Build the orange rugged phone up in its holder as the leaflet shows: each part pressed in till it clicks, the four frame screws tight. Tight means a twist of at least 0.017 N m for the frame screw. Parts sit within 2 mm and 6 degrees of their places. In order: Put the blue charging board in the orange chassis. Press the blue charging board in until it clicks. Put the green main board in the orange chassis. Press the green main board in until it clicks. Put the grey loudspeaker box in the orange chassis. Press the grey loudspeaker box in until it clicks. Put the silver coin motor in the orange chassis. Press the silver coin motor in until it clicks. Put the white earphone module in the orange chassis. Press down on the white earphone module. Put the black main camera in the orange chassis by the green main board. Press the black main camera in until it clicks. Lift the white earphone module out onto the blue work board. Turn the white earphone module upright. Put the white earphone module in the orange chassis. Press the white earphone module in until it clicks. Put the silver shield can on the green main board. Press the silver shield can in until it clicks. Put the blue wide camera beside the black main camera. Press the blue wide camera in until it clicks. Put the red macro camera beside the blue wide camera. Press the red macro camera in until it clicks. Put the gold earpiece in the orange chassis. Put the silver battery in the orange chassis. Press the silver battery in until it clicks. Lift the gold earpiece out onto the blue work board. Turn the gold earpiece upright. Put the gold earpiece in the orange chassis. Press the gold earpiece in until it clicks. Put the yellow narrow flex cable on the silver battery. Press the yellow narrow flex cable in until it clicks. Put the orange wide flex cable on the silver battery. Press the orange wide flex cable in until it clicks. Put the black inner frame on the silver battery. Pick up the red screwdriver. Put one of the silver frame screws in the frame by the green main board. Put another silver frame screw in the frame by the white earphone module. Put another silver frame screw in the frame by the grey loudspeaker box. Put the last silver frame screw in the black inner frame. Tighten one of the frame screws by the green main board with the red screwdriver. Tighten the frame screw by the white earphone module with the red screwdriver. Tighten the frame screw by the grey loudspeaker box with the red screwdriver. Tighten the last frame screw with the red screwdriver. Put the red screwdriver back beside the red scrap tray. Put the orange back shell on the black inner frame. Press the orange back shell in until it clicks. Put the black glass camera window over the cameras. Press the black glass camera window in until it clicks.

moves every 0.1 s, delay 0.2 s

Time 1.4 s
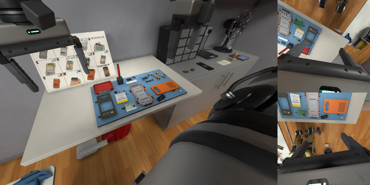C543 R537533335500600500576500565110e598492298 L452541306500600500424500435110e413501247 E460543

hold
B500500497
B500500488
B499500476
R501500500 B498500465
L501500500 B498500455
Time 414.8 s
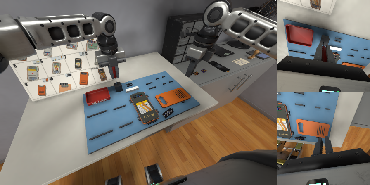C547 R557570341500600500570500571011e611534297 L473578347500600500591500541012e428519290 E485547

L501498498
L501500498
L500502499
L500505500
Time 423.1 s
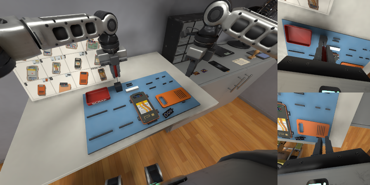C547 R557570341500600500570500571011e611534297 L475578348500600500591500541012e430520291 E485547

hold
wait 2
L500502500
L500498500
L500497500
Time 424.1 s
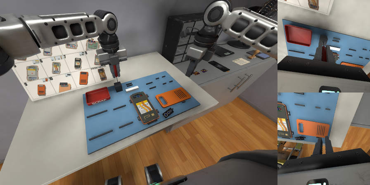C547 R557570341500600500570500571011e611534297 L474578348500600500591500541012e430519291 E485547

L500507500
L500507500
hold
hold
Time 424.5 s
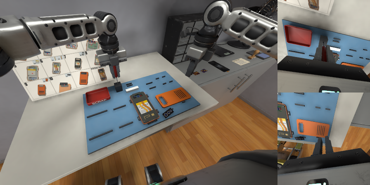C547 R557570341500600500570500571011e611534297 L474578348500600500591500541012e430520291 E485547

L500502500
L500497499
L500496498
L500497497
L500501498
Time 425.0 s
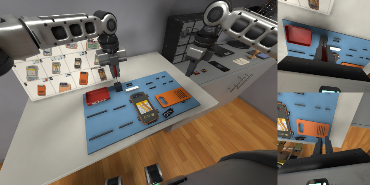C548 R557570341500600500570500571011e611534297 L474578347500600500591500541012e430519290 E485547

L500502500
L500503500
L500503500
L500504500
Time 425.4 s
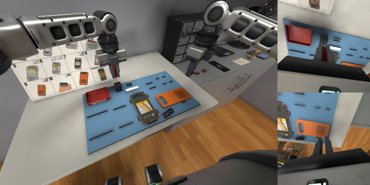C547 R557570341500600500570500571011e611534297 L474578347500600500591500541012e429519290 E485547

L500503500
hold
hold
L500504500
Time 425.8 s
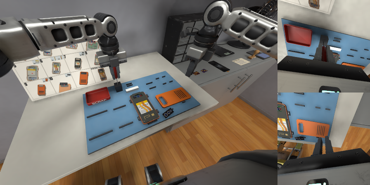C547 R557570341500600500570500571011e611534297 L474579347500600500591500541012e429520290 E485547

L500507500
L500511500
L500512499
L501513499
L501511500e502502501
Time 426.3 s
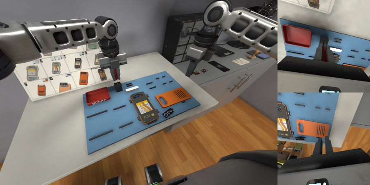C547 R557570341500600500570500571011e611534297 L474582347500600500591500541012e429522291 E485547

L500508500
L500505500
hold
hold
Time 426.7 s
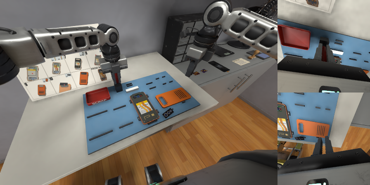C547 R557570341500600500570500571011e611534297 L474587347500600500591500541012e429523291 E485547

hold
L500500499500500500512
hold
hold
hold
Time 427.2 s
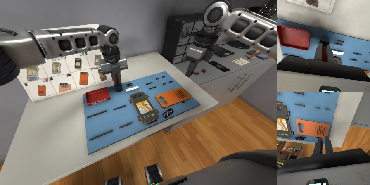C547 R557570341500600500570500571011e611534297 L474588347500600500591500541021e429524291 E485547

L500500501500500500508
hold
hold
hold
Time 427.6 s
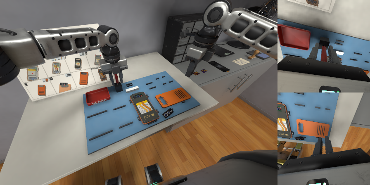C547 R557570341500600500570500571011e611534297 L474587347500600500591500541032e429524291 E485547

R498500499500495500540 L500489500
R494501496500486500540 L500471500
R490506493500476500540 L500455500
R488514492500467500538 L500446500
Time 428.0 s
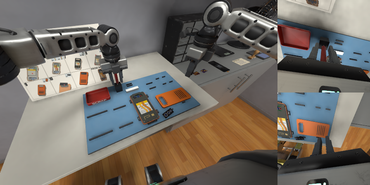C547 R557570341500600500568500573029e611534297 L474586347500600500591500541032e429523291 E485547

R487522492500463500500 L498450494e499473494
R487526491499461500500 L494464482e486476490
R487528491500461500500 L487478467e469483485
R487530492500462500500 L481489452e455489479
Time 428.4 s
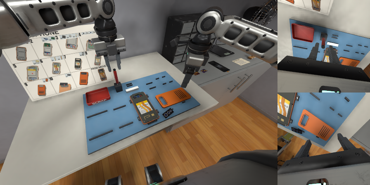C547 R552576338500600500529500596089e610536298 L474565346500600501591500541032e429513289 E485547

R488529492500468500500 L478498443e451492474
R490525493500477500500 L478506441e453497471
R494517496500486501500 L478513442e458503471
R498508499500494500500 L479519444e463506471
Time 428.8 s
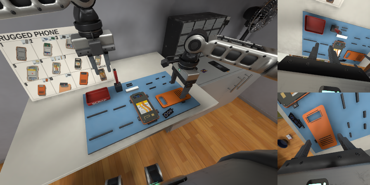C547 R547589334501600499474501597089e609540299 L467559327500600501591500541032e412507280 E485547

R500502500500499500500 L483522453
L488523467
L493518481
L497509492
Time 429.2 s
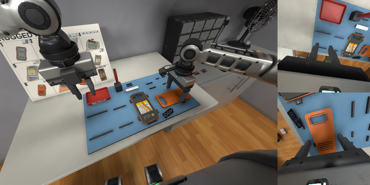C547 R545593333500600499461501592089e608541299 L458565303500600501591500541032e395509268 E485547

hold
hold
hold
R501505500
R501510500
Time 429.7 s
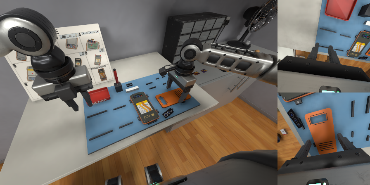C547 R545593333500600499462501592089e608541299 L456570298500600500591500541032e392511265 E485547

R501512500
R500511501
R500508500
R500505500
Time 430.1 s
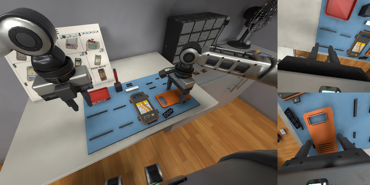C547 R545597333500600499462501592089e608542298 L456570298500600500591500541032e392511265 E485547

hold
hold
R500500500500499500496
hold
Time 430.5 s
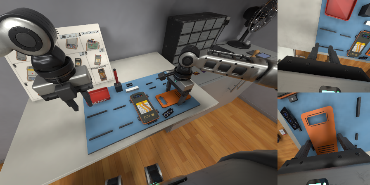C547 R545599333500600499462501592089e608543298 L456570298500600500591500541032e392511265 E485547

R500500500500500500500
R500500500500500500490
hold
R500500500500500500492
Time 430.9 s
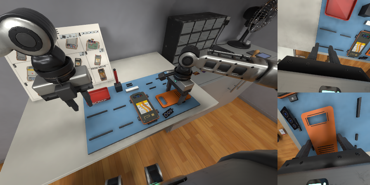C547 R545599333500600499461501592085e608543298 L456570298500600500591500541032e392511265 E485547

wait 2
R500492500
R498484499500502500500
R490483497500509500500
R481486493500519500500
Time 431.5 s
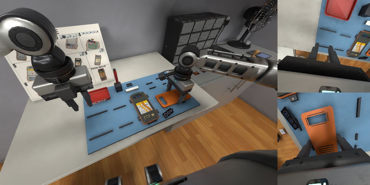C547 R545598333500600499461501592079e608543298 L456570298500600500591500541032e392511265 E485547

R473489490500529500500 L500500500
R468492488500537500500e479501518
R467494488500541500500
R467496488500542500500
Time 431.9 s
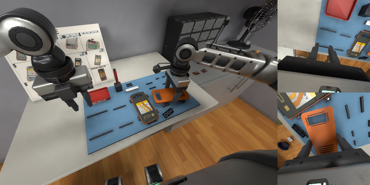C547 R538592330500600500487500599079e604543303 L456570298500600500591500541032e392511265 E485547

R467499488500541500500
R467500488500541500500
R468502488500541500500
R469504489500539501500
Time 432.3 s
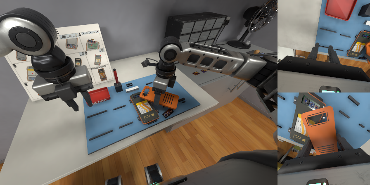C547 R523590325500600500548500588079e593545310 L456570298500600500591500541032e392511265 E485547

R474507490500531501500
R479508492500521500500
R488505496500511500500
hold
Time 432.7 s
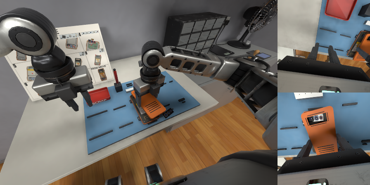C547 R510592320500600500587500549079e581549315 L456570298500600500591500541032e392511265 E485547

hold
hold
R500505499
R500509499
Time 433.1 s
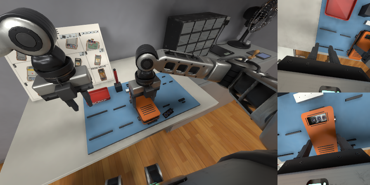C547 R507593319500600500591500541079e578550316 L456570298500600500591500541032e392511265 E485547

R501508500e502500499
R501505501
R500503501
R500502500500500500510
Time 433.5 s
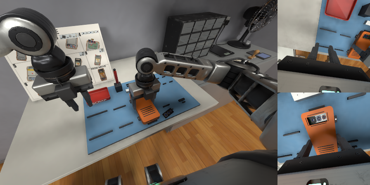C547 R507596319500600500591500541079e579551315 L456570298500600500591500541032e392511265 E485547

R500500500500500500509
hold
hold
R500499500
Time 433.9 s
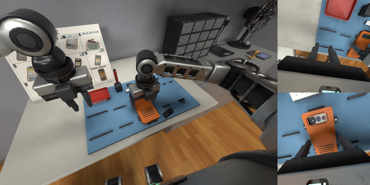C547 R507597319500600500591500541088e579551315 L456571298500600500591500541032e392511265 E485547

R500494500
R500489500
R500492500
hold
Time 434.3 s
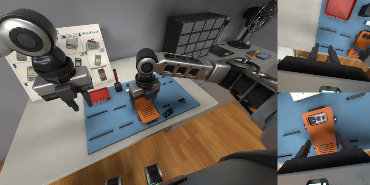C547 R507595319500600500591500541088e579551315 L456570298500600500591500541032e392511265 E485547

hold
R500500500500500500460
R500500500500500500460
R500500500500500500460
R500500500500500500460
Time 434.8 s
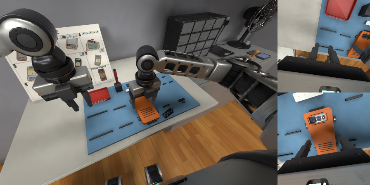C547 R507594319500600500591500541076e579550316 L456570298500600500591500541032e392511265 E485547

R500500500500500500464
hold
R500501500
R500503500
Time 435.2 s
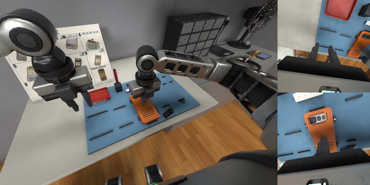C547 R507594319500600500591500541000e579550316 L456570298500600500591500541032e392511265 E485547

R500505500
R502505501
R503503502
R500502502
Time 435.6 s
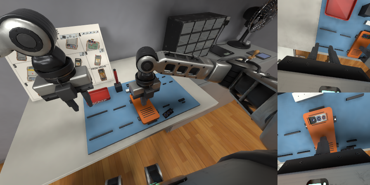C547 R507595319500600500591500541000e579551316 L456570298500600500591500541032e392511265 E485547

R495501502
R495501499
R497500495
R501500495
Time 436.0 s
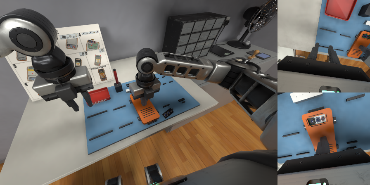C547 R507596320500600500591500541000e578551316 L456570298500600500591500541032e392511265 E485547

R504501497
R505501501
R504502504
R501502504
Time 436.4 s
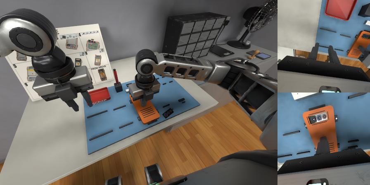C547 R507596318500600500591500541000e579551315 L456570298500600500591500541032e392511265 E485547

R498502502
hold
hold
hold
